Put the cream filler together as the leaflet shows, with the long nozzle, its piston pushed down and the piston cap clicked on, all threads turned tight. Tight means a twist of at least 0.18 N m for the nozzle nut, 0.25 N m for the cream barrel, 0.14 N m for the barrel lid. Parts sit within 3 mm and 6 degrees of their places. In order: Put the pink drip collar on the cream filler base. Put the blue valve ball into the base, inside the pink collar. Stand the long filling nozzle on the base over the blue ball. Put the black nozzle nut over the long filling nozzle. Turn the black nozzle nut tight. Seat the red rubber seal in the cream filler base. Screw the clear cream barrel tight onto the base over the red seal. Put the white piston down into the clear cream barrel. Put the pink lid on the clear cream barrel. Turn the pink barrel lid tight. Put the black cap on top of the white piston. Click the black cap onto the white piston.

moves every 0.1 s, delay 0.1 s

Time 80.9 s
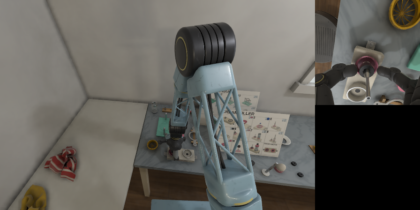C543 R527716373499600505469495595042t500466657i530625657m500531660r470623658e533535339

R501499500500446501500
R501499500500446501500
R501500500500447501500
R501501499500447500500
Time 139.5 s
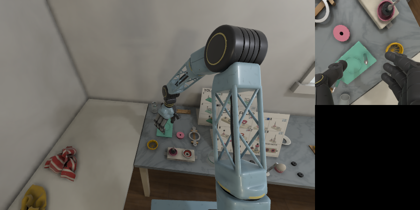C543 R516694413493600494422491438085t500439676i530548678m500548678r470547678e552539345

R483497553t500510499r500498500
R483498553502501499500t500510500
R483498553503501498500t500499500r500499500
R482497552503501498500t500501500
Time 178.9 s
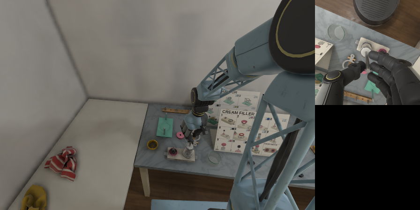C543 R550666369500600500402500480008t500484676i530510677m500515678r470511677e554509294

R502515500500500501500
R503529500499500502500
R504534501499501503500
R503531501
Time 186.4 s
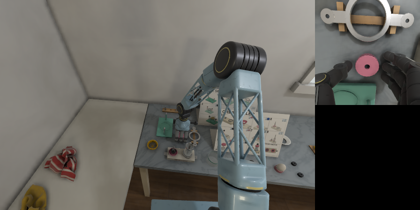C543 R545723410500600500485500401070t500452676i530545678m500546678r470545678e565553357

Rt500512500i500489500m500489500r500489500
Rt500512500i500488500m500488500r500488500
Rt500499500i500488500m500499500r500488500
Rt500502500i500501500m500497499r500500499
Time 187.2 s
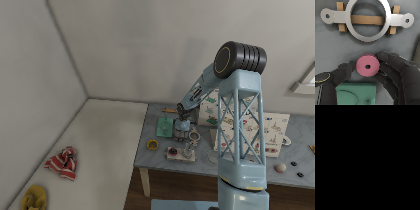C543 R545723410500600500485500401054t500462676i530531678m500539679r470531677e565553357

R500497500i500496499m500484497r500496499
R500494500m500482497r500496499
R500490499i500497499m500481496r500496499
R500485500i500497500
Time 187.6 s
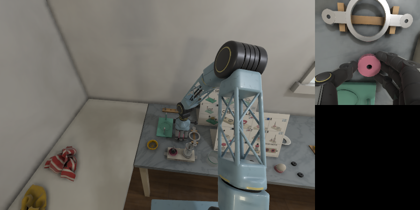C543 R545721410500600500485500401053t500465675i530528677m500541679r470528677e566551356

R500480500
R500483500
hold
hold
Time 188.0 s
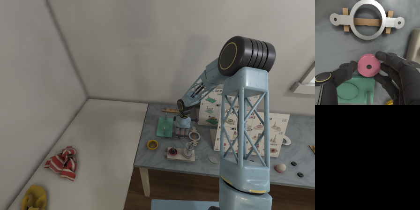C543 R545714410500600500485500401053t500464676i530527677m500541679r470528677e567548352

hold
hold
R502498499
R504496498
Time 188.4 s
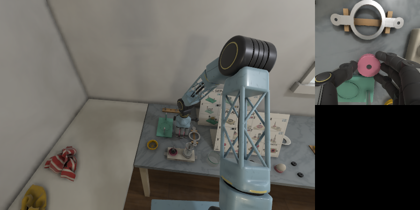C543 R545714410500600500485500401053t500464676i530527677m500541679r470528677e567547352

R510490493
R517483488
R524474483
R528467478499500500500e514473469
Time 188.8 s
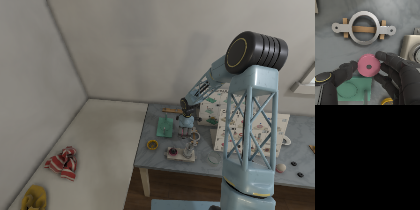C543 R550709407500600500485500401053t500464676i530527677m500541679r470528677e569544348

R526462473
R521459470498500500500
R514458468
R507457466498500499500
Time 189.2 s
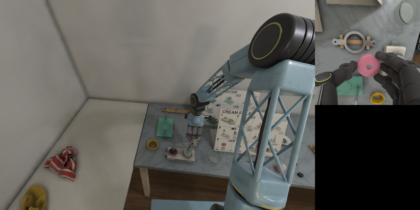C543 R561691393500600499485499401053t500464676i530527677m500541679r470528677e575528328

R497457465
R489459465
R484465466498500500500
R481473469
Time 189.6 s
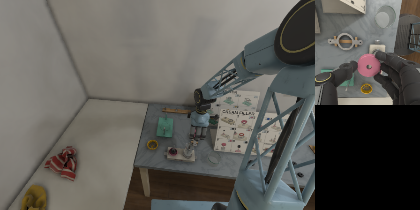C543 R559675380501600498485498401053t500464676i530527677m500541679r470528677e572518312

R482488476498500500500
R485503484
R491514492
R496518496
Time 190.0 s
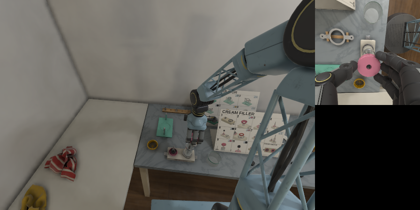C543 R552672371501600497485497401053t500464676i530527677m500541679r470528677e567513302

R498514498
R499508500
hold
hold
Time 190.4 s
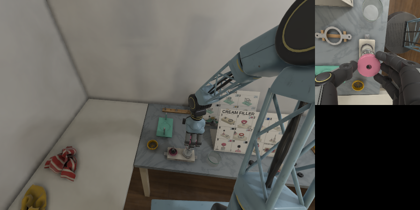C543 R551677370501600496485496401053t500464676i530527677m500541679r470528677e568515307

hold
R501509500499500500500
R502518500
R501517501
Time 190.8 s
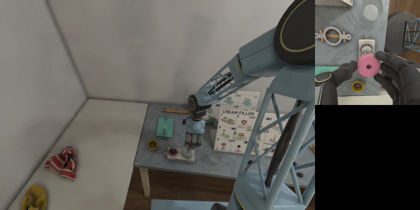C543 R551681370501600495485495401053t500464676i530527677m500541679r470528677e569517311

R500510500500500501500
R500507499
R500509500500500500500
R500511501t500513497i500498499r500498500
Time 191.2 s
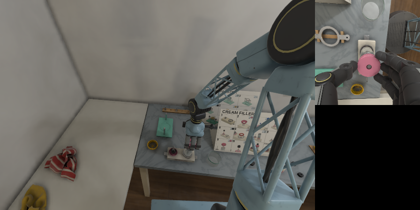C543 R551685370500600495485495401053t500464676i530527677m500541679r470528677e569519315

R500511500
R501511499
R500510500
R499506500
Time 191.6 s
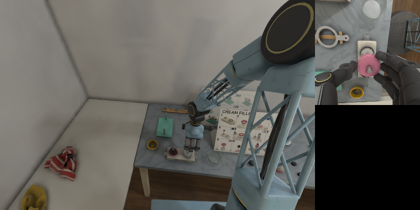C543 R551690370501600495485495401053t500464676i530526677m500541679r470528677e570521319

R500503500
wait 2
Rt500506499i500499500m500490499r500499500
Rt500499500i500499500m500499500r500499500
Ri500501500m500501500r500501500
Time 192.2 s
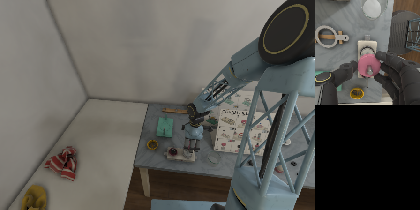C543 R551690371501600495485495401055t500464675i530527677m500543679r470528677e570521319

Rt500499500
Rt500499500i500501500m500500499r500501500
Rt500499500i500502500m500501500r500502500
Rt500494500i500506500m500504500r500506500
Rt500491500i500516500m500508499r500515500
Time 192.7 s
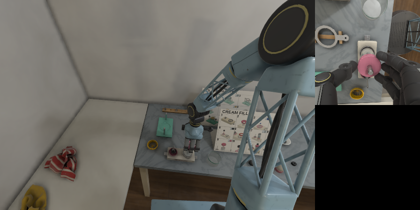C543 R551691371501600495485495401058t500463675i530529677m500544679r470530677e570521319

Ri500514501m500506499r500514500
Ri500509501m500502499r500509500
Rm500499500r500503501
Rm500497500
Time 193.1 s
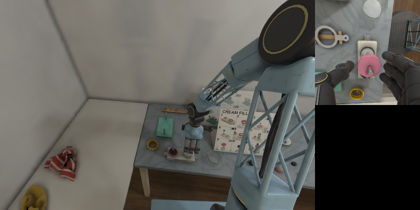C543 R551691371501600495485495401071t500455675i530543678m500549678r470544678e570521319

R500500499501500500500m500497500
R500501497502500500500m500497500
R499502496503500501500m500497500
R499502496503500501500m500496500
R500501498503500500500
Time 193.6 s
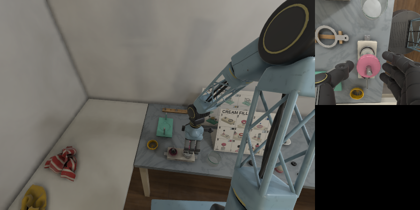C543 R551691369500600498485498401068t500455675i530543678m500546678r470544678e569520318

hold
hold
hold
Rt500501500i500498500m500498500r500498499
Rt500505500i500495500m500495500r500494499
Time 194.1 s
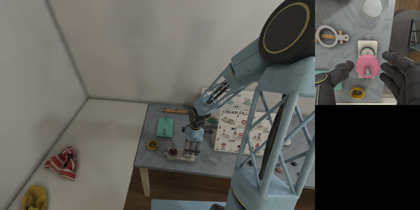C543 R551691369500600500485500401065t500455675i530543678m500544678r470544678e568520318

Rt500508500i500492500m500492500r500491500
Rt500511500i500490500m500489500r500489500
Rt500511500i500488500m500488500r500489500
Rt500501500i500501500m500499500r500501500
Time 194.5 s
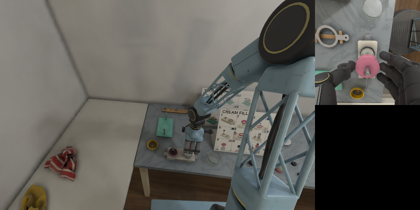C543 R551691369500600500485500401054t500460676i530534678m500538679r470534678e568520318

Rt500504499i500502500m500497499r500502500
Rt500509497i500501499m500494498r500500499
R500500499500502500500t500513497i500496499m500492498r500496499
R500500499500513500500
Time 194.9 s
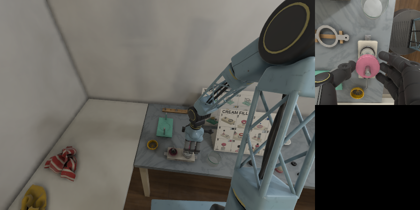C543 R551691369500600500484500401054t500461676i530532677m500539678r470532677e568520318

R499500499500526500500t500513497i500496499m500490498r500496499
R499500499500540500500e481498499
R499500499500551500500r500498500
R498500499500556499500i500499500m500489498
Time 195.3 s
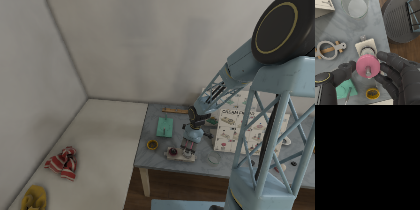C543 R551691369500600500436500423053t500462675i530529676m500539678r470529676e562519317

R498500500500557499500
R498500500500557499500
R498500501500557500500
R498500501500557500500e475500500
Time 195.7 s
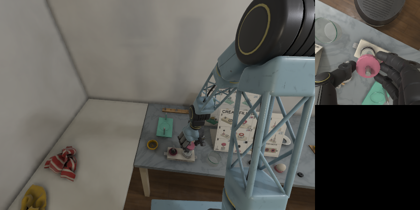C543 R551691369500600500401500484053t500462675i530528677m500539678r470528677e555519318

R498500502500557499500
R498500502500557499500
R499500502501557499500
R499500502501557499500
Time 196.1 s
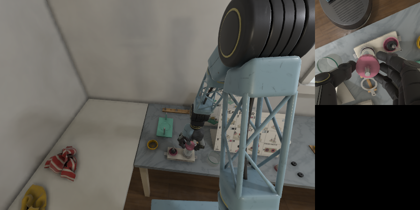C543 R551692369499600500422500562053t500462675i530528677m500538678r470528677e546519318

R499500503500557499500
R501500503500557499500
R501500503500557499500
R501500503500557499500
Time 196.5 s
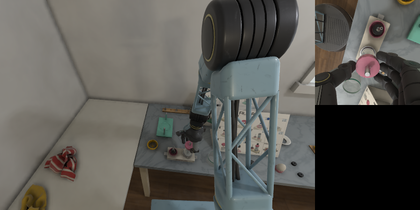C543 R551692369500600500503500600053t500461675i530528677m500538678r470528677e535520318

R501500503500557499500e472506501
R502500502500556499500
R502500502500555499500
R502500502500555500500e472508501
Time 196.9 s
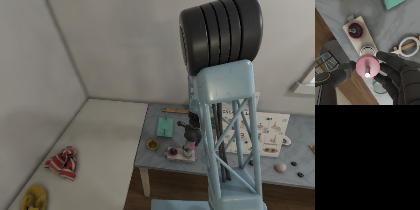C543 R551692369500600500575500566053t500461675i530528677m500538678r470528677e524523318

R502500501500555500500
R502500501500554499500
R502500500500552499500
R502500500500552499500
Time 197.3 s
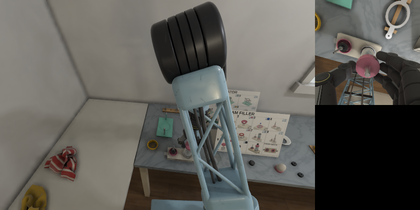C543 R551692369500600500600500495053t500461675i530528677m500538678r470528677e513527318

R502500500500552500500e470514501
R501500500500552500500
R500500499500551499500
R500500499499549499500
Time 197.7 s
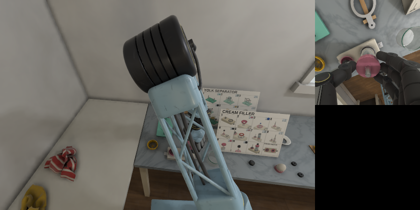C543 R551692369500600500576500434053t500462675i530528677m500539678r470528677e503531318

R500500499500548500500
R500500499500548500500e473517500
R500500498500548500500
R499500499500547500500
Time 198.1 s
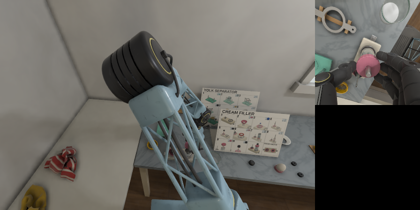C543 R551692369500600500507500400053t500463675i530528677m500539678r470528677e489540318

R499500499500545500500e475519500
R498500499499539500500
R498500499499529500500
R498500499500515500500
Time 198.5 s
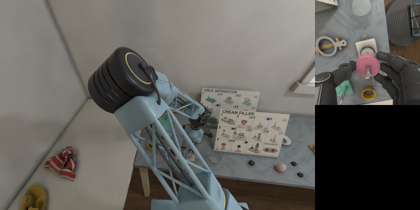C543 R552692369500600500453500412053t500462675i530528677m500539678r470528677e481547319

hold
hold
Rt500511498i500499500m500490498r500499500
Rt500504499m500496499
Rt500499500i500501500m500501500r500501500
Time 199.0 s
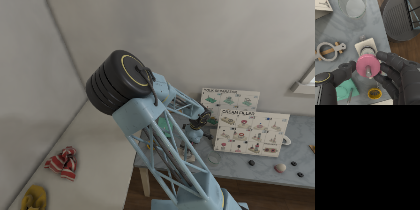C543 R551692369500600500449500414054t500462675i530528676m500539678r470528677e480547319

hold
Ri500502500m500501500r500502500
R500500499t500500499i500502500m500501500r500502500
Rt500499500i500503500m500503500r500503500
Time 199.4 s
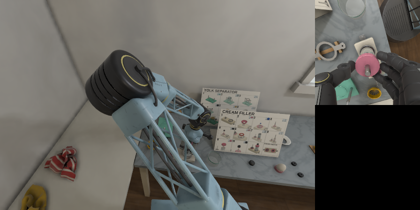C543 R551692369500600500449500414057t500459676i530530677m500540678r470529677e480547318

Rt500495500i500508501m500506500r500508501
Rt500491500i500514501m500509500r500514501
Rt500490500m500506500r500513501
Rt500495501i500509501m500502500
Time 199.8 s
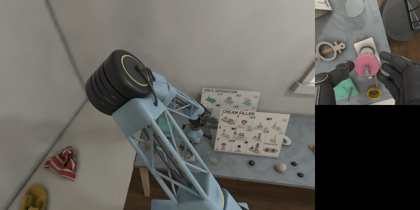C543 R551692369500600500449500414071t500453675i530541678m500547678r470541678e480547318

Rt500499500m500499500r500504500
Rt500502500m500498500r500502500
R501499500500490500500
R501500500500478500500
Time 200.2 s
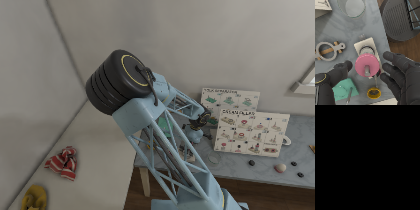C543 R551692369500600500454500411071t500452676i530545678m500546678r470545678e481546318

R501500500500466500500
R500500500500458500500e519484500
R500499500500454501500
R500500500500453501500
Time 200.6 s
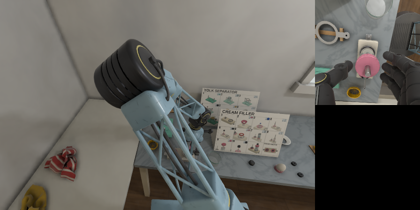C543 R551692369500600500510500400071t500452676i530545678m500546678r470545678e490540319

R501500500501452500500e525484499
R500499500501452500500
R500499500500452500500
R501500501500452501500
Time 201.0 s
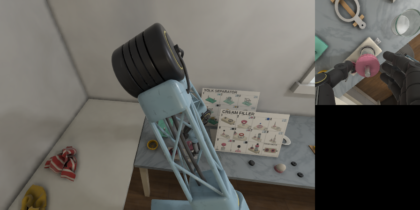C543 R552692369500600500566500425071t500452676i530545678m500546678r470545678e498534318

R501500500500451501500
R500500500500449500500
R500500500500448500500e525490499
R500500501500448501500
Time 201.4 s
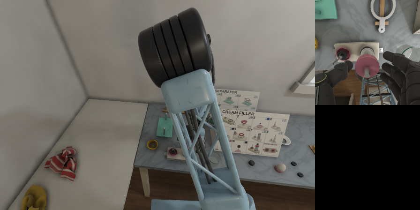C543 R552692370501600500600499498070t500452676i530545678m500546678r470545678e512527318

R500499500500448501500
R501499500500447501500
R500500500500446500500
R500500501500446501500e523494500
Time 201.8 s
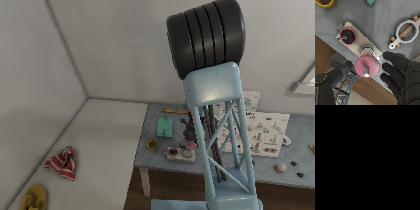C543 R552692370500600500572500570070t500452676i530545678m500546678r470545678e524523318

R500500500500445501500
R500500500500445501500
R500499500500445501500
R500499500500445501500
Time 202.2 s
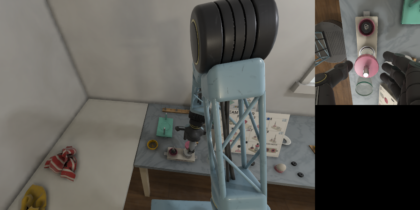C543 R551692370500600500499500600070t500452676i530545678m500546678r470545678e534521318

R500500499500445500500
R499500499500445500500
R499500499500445501500
R500500500500446501500
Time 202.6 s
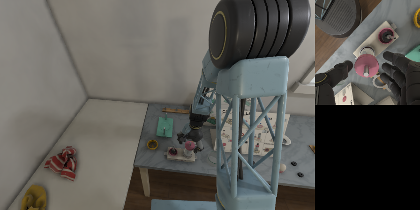C543 R551692370500600500426500567070t500452676i530545678m500546678r470545678e544519318

R501500500500446501500
R500500499500445501500e519499501
R500500499500445501500
R500500499500445500500
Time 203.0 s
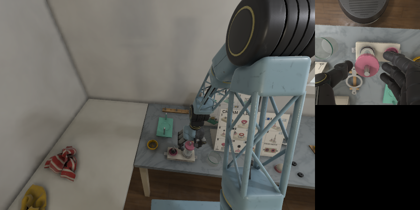C543 R551692369500600500400500503070t500452676i530545678m500546678r470545678e551519318

R501500500500445500500
R501500499500445501500
R501500499500445501500
R501500500500450500500
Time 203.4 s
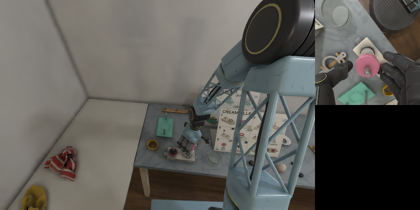C543 R551692369500600500437500422070t500452676i530545678m500546678r470545678e562520318

R500500500500460500500
R500500500500473501500
R501500500500487501500
R501500500500497500500
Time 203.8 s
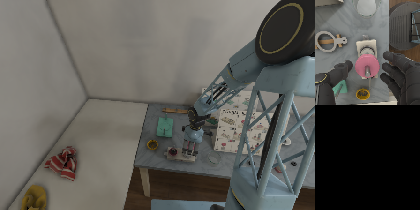C543 R551692369500600500474500403070t500452676i530545678m500546678r470545678e567520318

hold
hold
R500499500t500503500i500497500m500497500r500497500
R500499500t500507500i500493500m500493500r500493500
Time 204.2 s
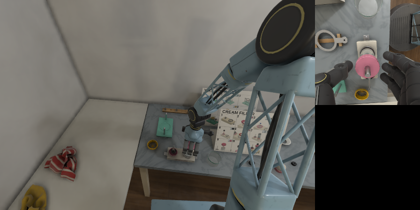C543 R551692369500600500475500403070t500452676i530545678m500546678r470545678e567520318

Rt500510500i500490500m500490500r500490500
Rt500512500i500489500m500489500r500489500
Rt500512500i500488500m500488500r500488500
Rt500501500i500498500m500499500r500498500
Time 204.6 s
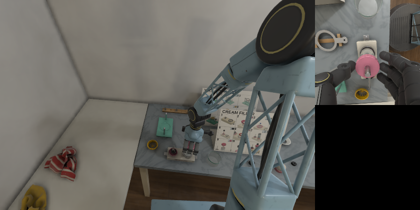C543 R551692369500600500475500403054t500461676i530533678m500538679r470533678e567520318

Rt500504499i500501500m500496499
Rt500509497i500500499m500493498r500501499
Rt500513497i500496499m500491498r500497499
hold
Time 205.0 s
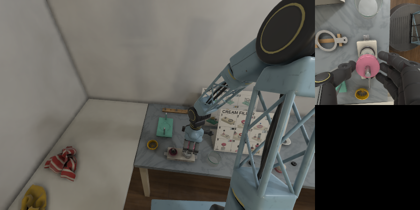C543 R551692369500600500475500403054t500462676i530531678m500539679r470532677e567520318

R500500499500505500500t500513497i500496499m500489498r500496499
R499500499500517500500t500513497i500497499m500488498r500496499e489499500
R499500499500531500500i500497499
R499500499500545500500
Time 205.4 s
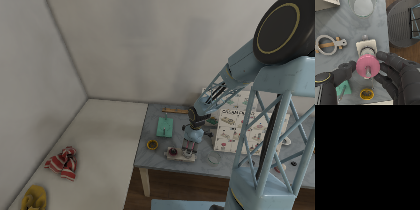C543 R551692369500600500453500412053t500462676i530527677m500539679r470528676e564520318

R499501499500553499500
R498501500500556499500
R498500500500556499500
R498500500500556500500
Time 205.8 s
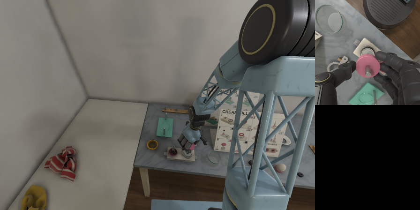C543 R551692369500600500404500471053t500462676i530526677m500539679r470527676e556519318

R498500501500556500500e476500500
R498500501500557499500
R498500502500557499500
R499501502500556499500
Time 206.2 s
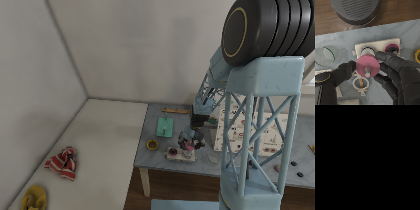C543 R551692369500600500409500541053t500462676i530526677m500538679r470527676e548519318

R499501502500556499500
R499500503500556499500
R499500503501556499500e475503500
R501501503501556499500t500514497
